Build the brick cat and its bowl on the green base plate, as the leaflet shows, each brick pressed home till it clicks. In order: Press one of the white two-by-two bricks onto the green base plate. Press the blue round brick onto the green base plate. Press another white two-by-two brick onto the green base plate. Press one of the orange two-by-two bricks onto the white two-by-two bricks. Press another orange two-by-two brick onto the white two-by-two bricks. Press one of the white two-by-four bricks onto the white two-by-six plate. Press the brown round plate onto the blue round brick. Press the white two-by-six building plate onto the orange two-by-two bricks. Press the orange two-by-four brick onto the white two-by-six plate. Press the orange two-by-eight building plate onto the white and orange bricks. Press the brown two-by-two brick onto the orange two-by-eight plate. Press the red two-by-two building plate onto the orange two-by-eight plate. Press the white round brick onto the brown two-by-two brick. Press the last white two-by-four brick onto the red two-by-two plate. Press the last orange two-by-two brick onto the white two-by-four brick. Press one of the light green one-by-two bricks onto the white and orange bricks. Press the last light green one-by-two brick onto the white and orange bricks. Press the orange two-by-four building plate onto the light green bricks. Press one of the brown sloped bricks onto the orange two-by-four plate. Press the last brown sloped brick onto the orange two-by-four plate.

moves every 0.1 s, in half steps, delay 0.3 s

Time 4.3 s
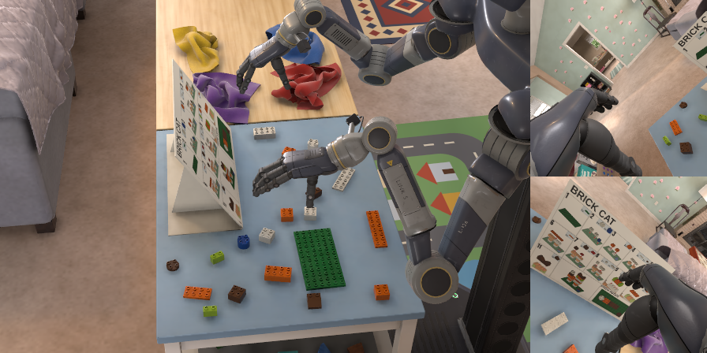C542 R494771647500600500400500490096t515488623i521606624m504606625r487607622l472604602e570775678 L504758528464593488593535495096t515512623i521394624m504394625r487393622l472396602e577777495

L524564482509492477500e555500465
L523558484508492479500e550498469
L522550485508492482500e547500474
L520542489506492485500e544502480
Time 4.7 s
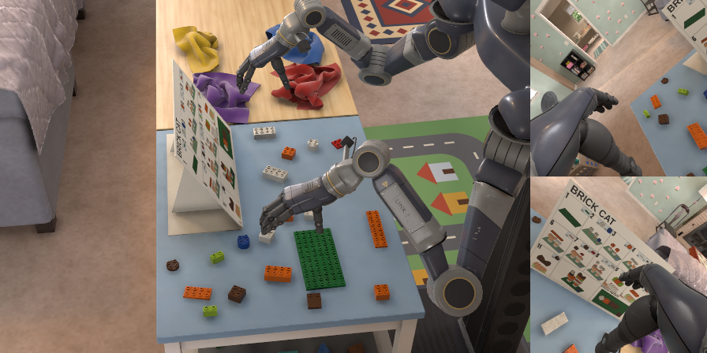C542 R494771647500600500400500490096t515488623i521606624m504606625r487607622l472604602e571775678 L510777522485599494599515503096t515512623i521394624m504394625r487393622l472396602e588775484

L518532492505494487500e538500483
L515522495503496490500e533500487
L508514498e528502491
L503506502501498498500
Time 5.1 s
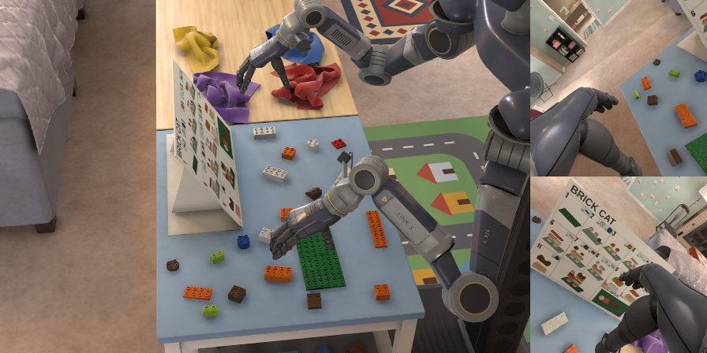C542 R494771647500600500400500490096t515488623i521606624m504606625r487607622l472604602e571775678 L515786519496600499600504508096t515512623i521394624m504394625r487393622l472396602e592775481

L502502504
hold
hold
hold
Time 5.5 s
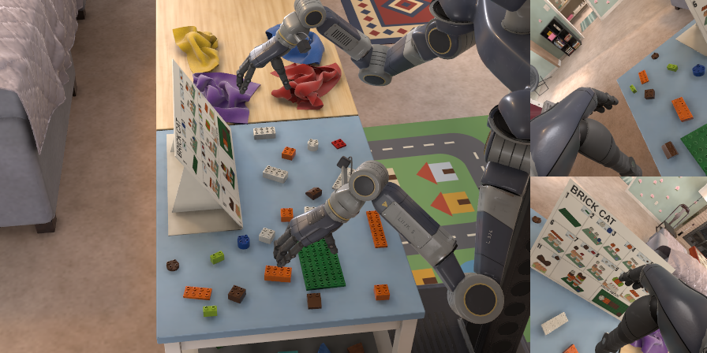C542 R494771647500600500400500490096t515488623i521606624m504606625r487607622l472604602e571775678 L516788518500600501599500510096t515512623i521394624m504394625r487393622l472396602e594774479

hold
hold
L501500505
hold
L501500505
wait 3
Rr500497501
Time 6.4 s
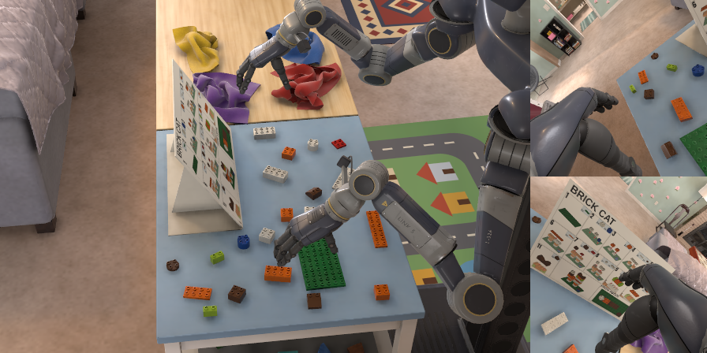C542 R494771647500600500400500490096t515488623i521606624m504606625r487607622l472604602e571775678 L516788519500600500599500510096t515512623i521394624m504394625r487393622l472396602e594774480

Ri501500500m501500500r500476499l501488505
Ri502500500m502500500r501442481l505457504
Rr502440455l507437481
Rr502462451l505450456
Ri501500500r502489467l503477458
hold
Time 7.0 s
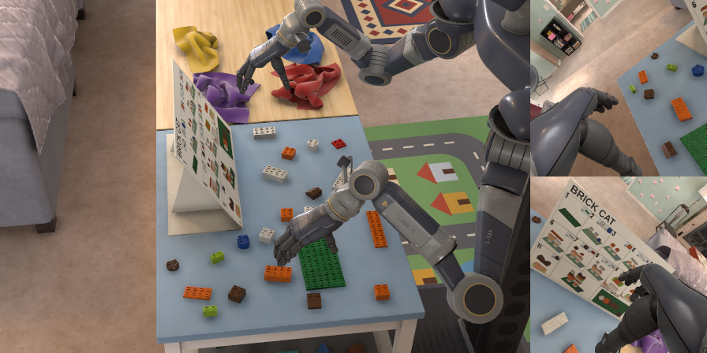C542 R494771647500600500400500490096t515488623i522605624m505606625r487563613l475575609e571775678 L516788519500600500599500510096t515512623i521394624m504394625r487393622l472396602e594774480

Rl500501491
R502504497500498500500t500505501i500491501m500494500r500500495l500501495
R502508480500490500500t500512501i500485501m500488500
R501518459500482500500i500486500m500488500
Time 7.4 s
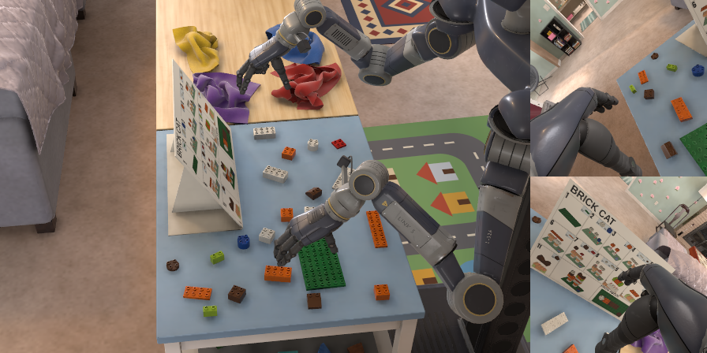C542 R494771647500600500400500490096t515488623i524605624m506606625r490540570l479538564e571775678 L516788519500600500599500510096t515512623i521394624m504394625r487393622l472396602e594774480

R501540436500472500500t500513500i500489500m500488500
R502558420500464500500t500513500i500488500m500488500
R503564416500462500500t500514500i500487500m501488500
R502564418497464501500t500513500i500494500m501488500
